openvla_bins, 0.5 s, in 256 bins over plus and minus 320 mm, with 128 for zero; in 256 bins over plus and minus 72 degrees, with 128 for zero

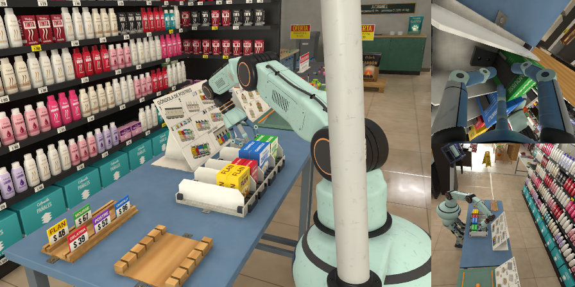R 133 1 1363, 54 84 3, 70 -43 -57, 35, tips 0 -22 143, 26 10 145, -26 10 145. Base. Camera 565, -3 -94 -35

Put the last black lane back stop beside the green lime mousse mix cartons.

128 131 129 128 128 128 38 128 128 128 128 128 128 128 128 128 128 128 128
